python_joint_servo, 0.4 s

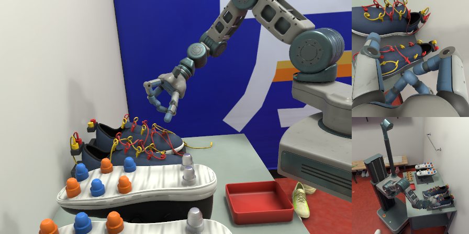R joints 31 -35 44 102 -53 13 32, 606 208 141, 10 79 -60, 99 -10 3, 75, tips 0 -101 154, 20 0 124, 0 -6 120, -21 0 124. Torso joints 572. Base. Camera -122 708 433, 72 -60 -34, -66 -75 -7
arm.servo_j([0.536, -0.606, 0.761, 1.772, -0.929, 0.223, 0.560])
arm.gripper.move(0.075)
arm.move_thumb(0.000, -0.101, 0.154)
arm.move_index(0.020, 0.000, 0.124)
arm.move_middle(0.000, -0.006, 0.120)
arm.move_ring(-0.021, 0.000, 0.124)
torso.move(0.572)
base.move(0.000, 0.000, 0.000)

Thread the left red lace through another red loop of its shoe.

arm.servo_j([0.536, -0.606, 0.761, 1.772, -0.929, 0.222, 0.559])
arm.gripper.move(0.089)
arm.move_thumb(0.000, -0.125, 0.137)
arm.move_index(0.021, 0.000, 0.124)
arm.move_middle(0.000, -0.016, 0.109)
arm.move_ring(-0.021, 0.000, 0.125)
